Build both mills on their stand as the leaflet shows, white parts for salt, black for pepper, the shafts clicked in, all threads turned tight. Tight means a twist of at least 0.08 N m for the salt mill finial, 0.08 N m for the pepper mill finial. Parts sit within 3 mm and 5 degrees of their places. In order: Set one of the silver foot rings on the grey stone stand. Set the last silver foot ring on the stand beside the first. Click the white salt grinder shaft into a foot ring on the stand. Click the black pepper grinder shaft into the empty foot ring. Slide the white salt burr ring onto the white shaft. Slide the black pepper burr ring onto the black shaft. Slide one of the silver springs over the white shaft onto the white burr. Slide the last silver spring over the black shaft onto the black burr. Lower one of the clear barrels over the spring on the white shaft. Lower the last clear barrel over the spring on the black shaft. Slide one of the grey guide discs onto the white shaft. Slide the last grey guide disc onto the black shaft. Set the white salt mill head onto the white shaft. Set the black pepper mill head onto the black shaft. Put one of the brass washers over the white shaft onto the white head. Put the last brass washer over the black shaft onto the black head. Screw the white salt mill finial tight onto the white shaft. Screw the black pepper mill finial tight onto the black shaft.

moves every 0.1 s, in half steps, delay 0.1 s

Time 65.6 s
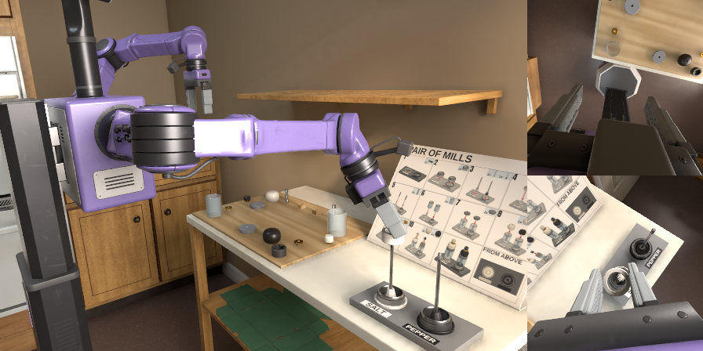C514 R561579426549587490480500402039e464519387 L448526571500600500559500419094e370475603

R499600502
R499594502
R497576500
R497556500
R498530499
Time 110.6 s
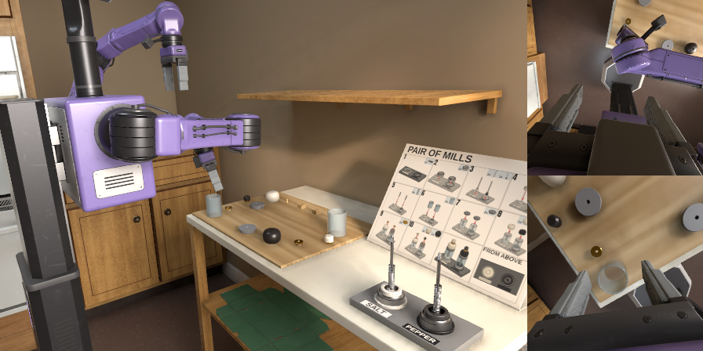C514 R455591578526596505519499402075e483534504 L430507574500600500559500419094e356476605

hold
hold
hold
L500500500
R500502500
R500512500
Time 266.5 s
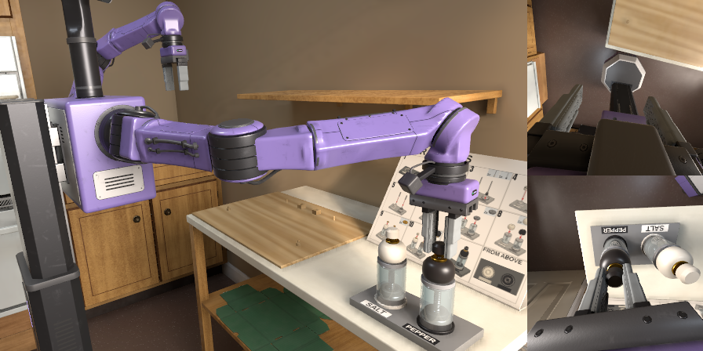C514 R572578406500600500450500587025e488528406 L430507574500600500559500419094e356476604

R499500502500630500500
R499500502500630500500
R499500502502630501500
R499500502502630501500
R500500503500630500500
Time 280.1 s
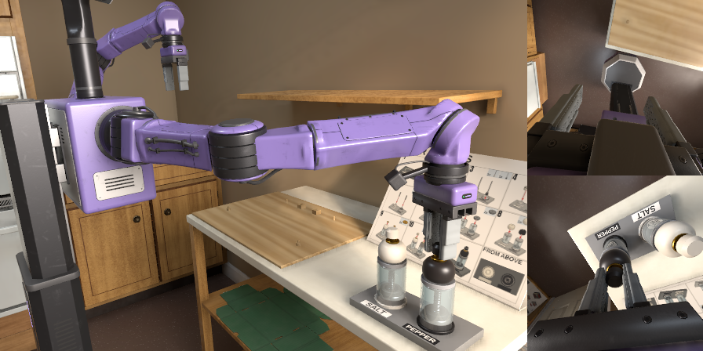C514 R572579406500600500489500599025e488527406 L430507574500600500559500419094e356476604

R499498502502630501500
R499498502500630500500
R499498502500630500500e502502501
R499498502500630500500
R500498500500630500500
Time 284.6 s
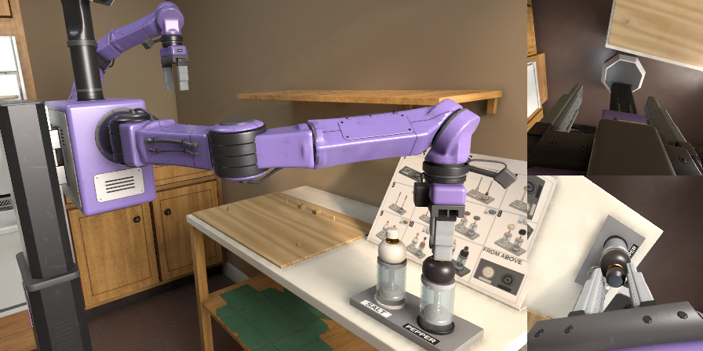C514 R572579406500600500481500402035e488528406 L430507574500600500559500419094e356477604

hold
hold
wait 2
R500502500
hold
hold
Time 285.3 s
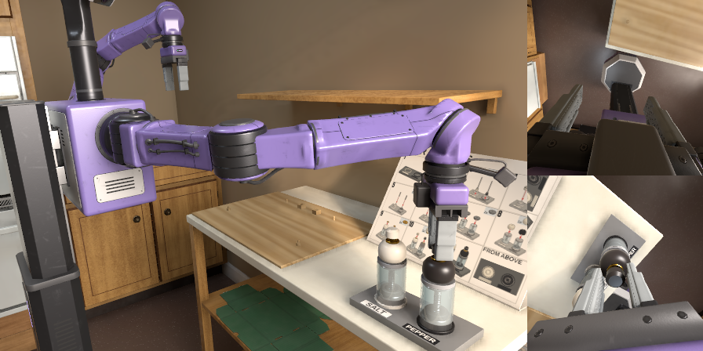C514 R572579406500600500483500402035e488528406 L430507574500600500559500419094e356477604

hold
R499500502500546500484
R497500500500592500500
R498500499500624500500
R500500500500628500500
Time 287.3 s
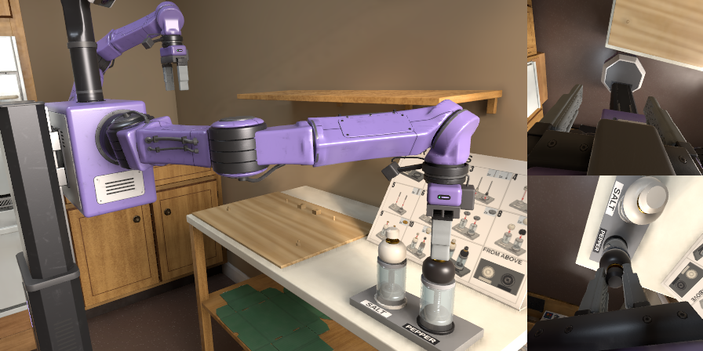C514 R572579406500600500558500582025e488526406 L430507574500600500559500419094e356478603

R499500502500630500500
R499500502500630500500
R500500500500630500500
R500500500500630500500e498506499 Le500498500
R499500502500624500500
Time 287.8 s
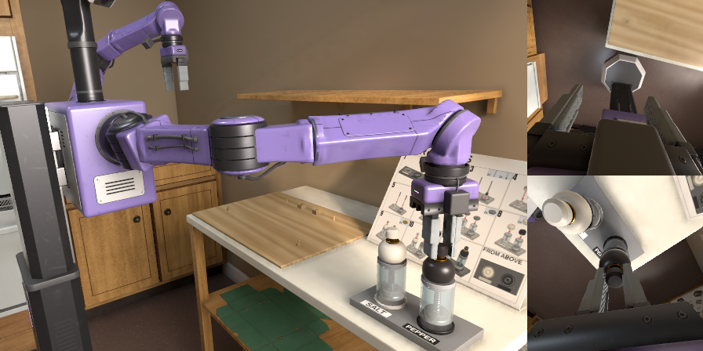C514 R572579406500600500600500491025e488526406 L430507574500600500559500419094e356478603

R500500500500584500500
R500500500500540500500
hold
R499498502500502500500
hold
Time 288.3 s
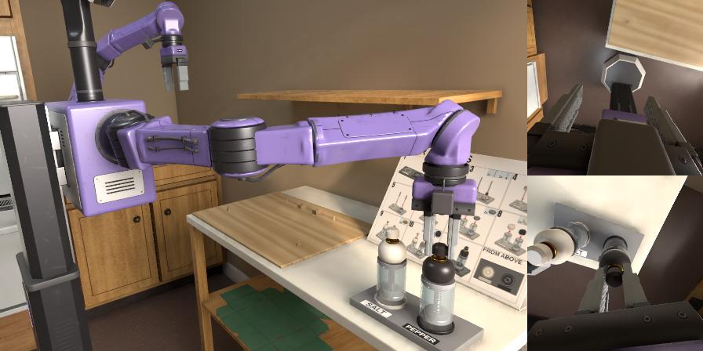C514 R572579406500600500589500455025e488526406 L430507574500600500559500419094e356477603

hold
R499498502500456500510
R499498502500412500500
R500500500500382500500
R498500499500376500500
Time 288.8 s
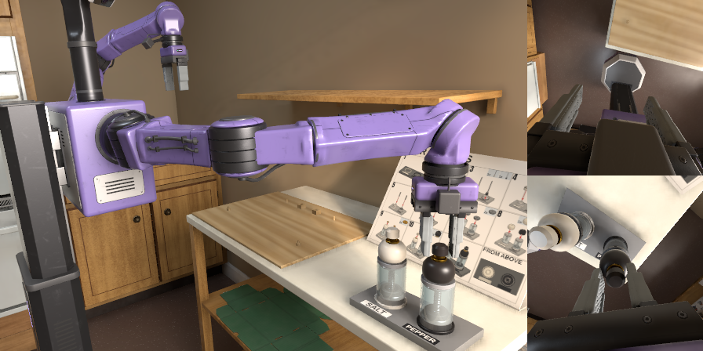C514 R572579407500600500600500497035e488526406 L430507574500600500559500419094e356477603

R500500500500376500500
R500500500500376500500
R500500500500376500500
R500500500500376500500
R500500500500376500500
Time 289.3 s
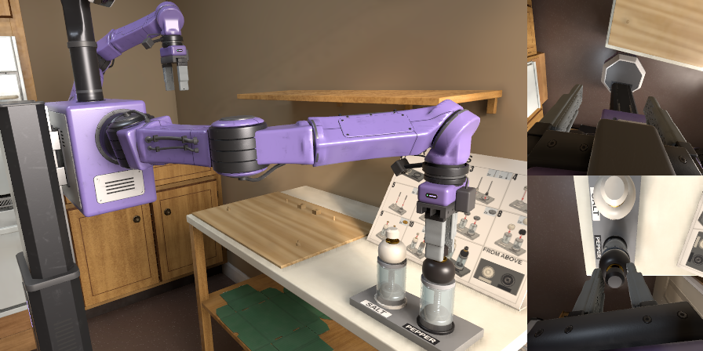C514 R572579407500600500557500582035e488526406 L430507574500600500559500419094e356477603

R500500500500376500500
R500500500500376500500
R500500500500376500500
R500500500500376500500
R500498500500376500500e500506497
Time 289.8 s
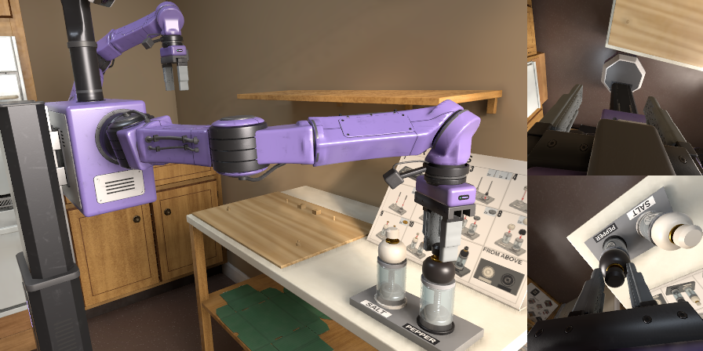C514 R572579406500600500462500592035e488526406 L430507574500600500559500419094e356477603

R500498500500376500500
R498500499500376500500
R500500500500376500500
R500500500498376499500
R500500500500376497500
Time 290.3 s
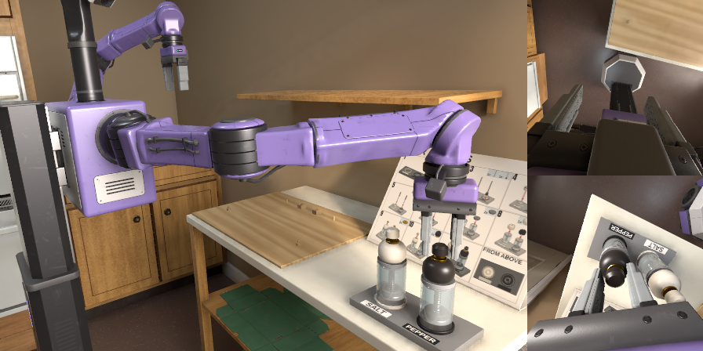C514 R572579406500600500402500519035e488527406 L430507574500600500559500419094e356477603

R500500500501374498500
R498500499500376500500
R500498500500376500500
R500498500500376500500
R500500500500382500500
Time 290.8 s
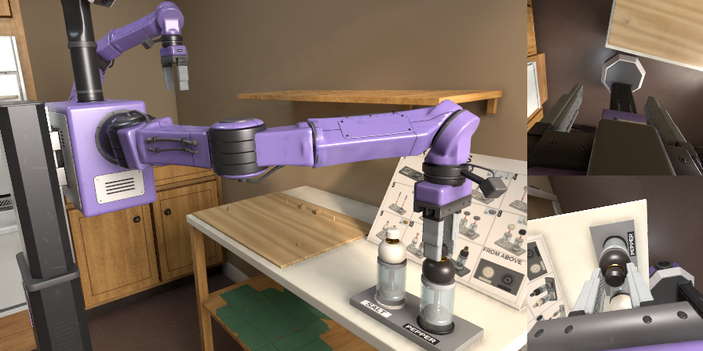C514 R572579406500600500431500428035e488527406 L430507574500600500559500419094e356477603

R499500502500420500500
R499500502500462500500
hold
hold
hold
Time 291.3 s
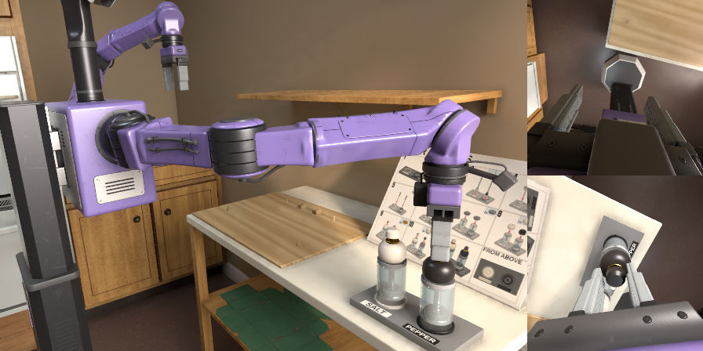C514 R572579407500600500461500408035e488527406 L430507574500600500559500419094e356477603

R500500500500546500477
R500500500500592500500
R500500500500622500500
R500500500500628500500
R500500500500628500500
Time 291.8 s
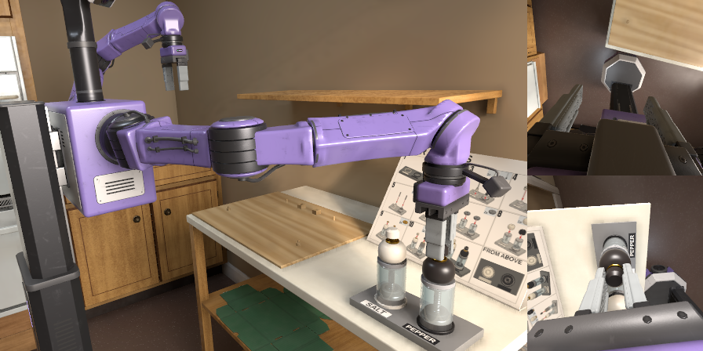C514 R572579407500600500413500451024e488526406 L430507574500600500559500419094e356477603

R500500500500630500500
R500500500500630500500
R500500500499628502500
R498500499499628502500
R498500499500628500500
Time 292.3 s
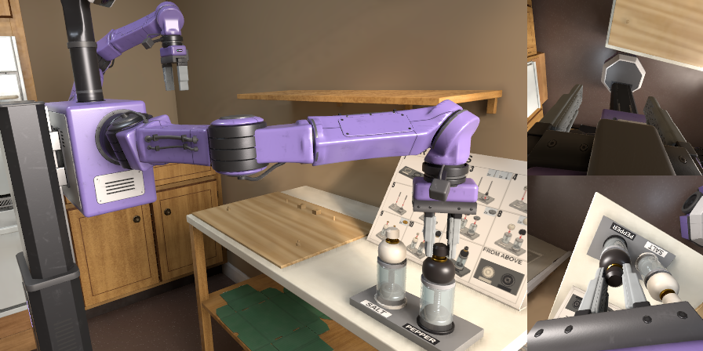C514 R572579407500600500413500550024e488526406 L430507574500600500559500419094e356477603

R498500499500628500500
R498500499502628501500
R500500500502630501500e504504501
R499500502500630500500
R499500502500628500500
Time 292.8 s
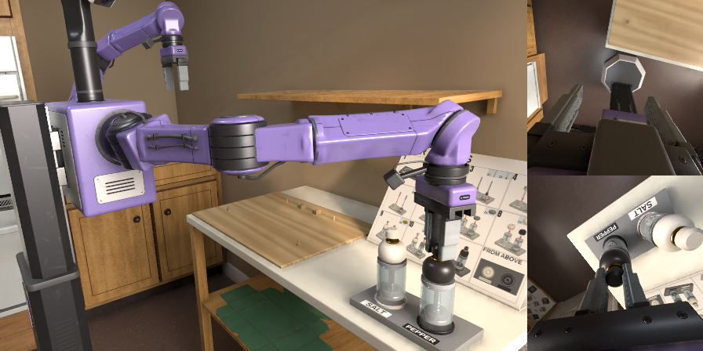C514 R572579406500600500498500600024e488526406 L430507574500600500559500419094e356477603

R499500502502628501500
R499498502502628501500
R499498502502630501500
R499498502500628500500
R499498502500628500500
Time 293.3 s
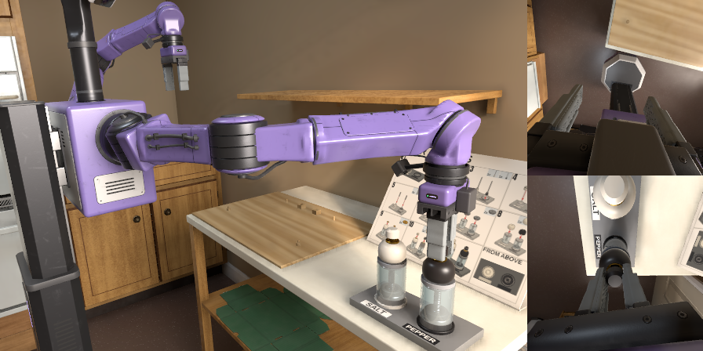C514 R572579406500600500585500553024e488525406 L431507574500600500559500419094e356477603

R499498502500630500500
R500498500500624500500
R500500500500586500500
hold
hold
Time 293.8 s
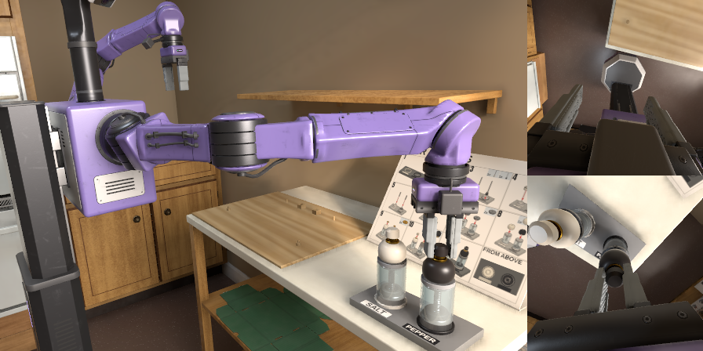C514 R572579406500600500598500479025e488524406 L430507574500600500559500419094e356477603

hold
R500500500500502500500
R500500500500502500515
hold
hold
hold
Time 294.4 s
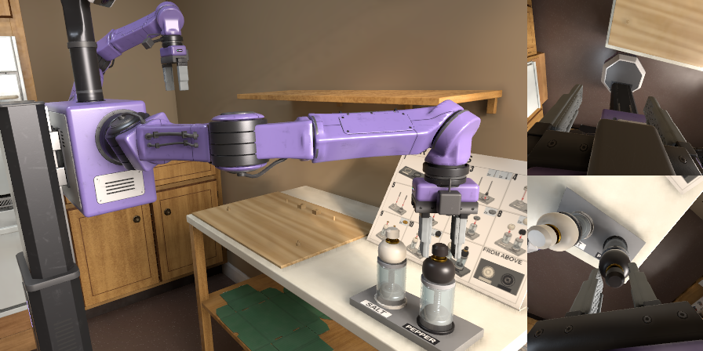C514 R572579406500600500598500478040e488524406 L430507574500600500559500419094e356477603

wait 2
R498482499500500500540e498484499 Le501490506
R498460499500500500540
R500432500500500500540
R499416502500500500521
R500408503
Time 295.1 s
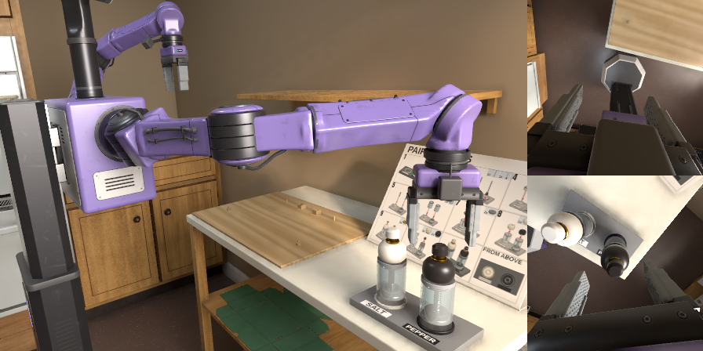C514 R572569406500600500598500478094e488520407 L430507574500600500559500419094e356476604

R500414500
R500432500
R498452499
R500474500
hold
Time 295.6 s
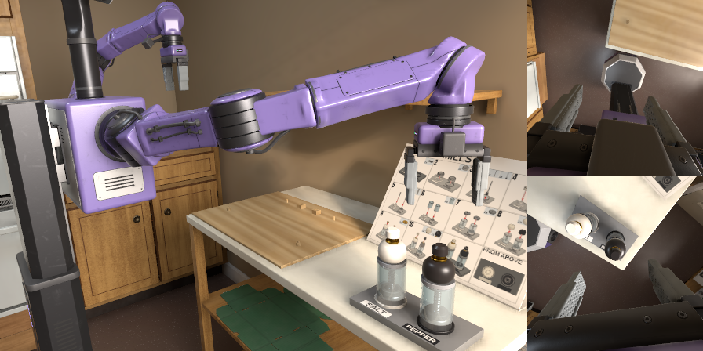C514 R572554406500600500598500478094e490516409 L430507574500600500559500419094e356476604

hold
hold
hold
hold
hold
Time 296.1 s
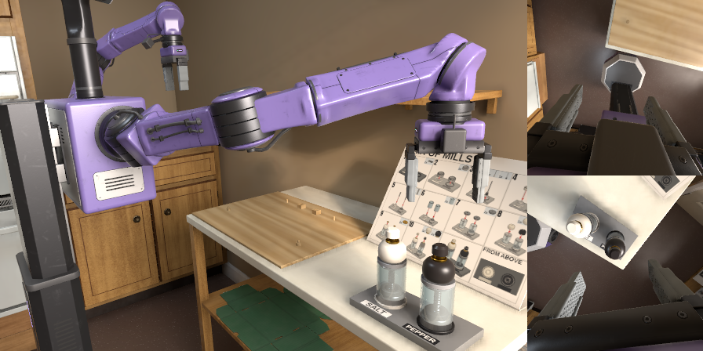C514 R572554406500600500598500478094e490516410 L430507574500600500559500419094e356476604

hold
hold
hold
hold
hold
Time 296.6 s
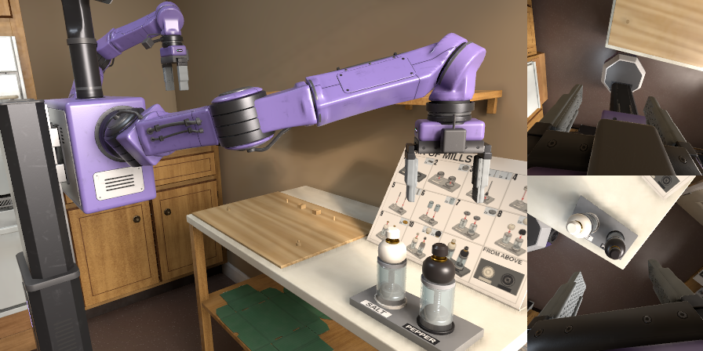C514 R572554406500600500598500478094e490516410 L430507574500600500559500419094e356476604

done
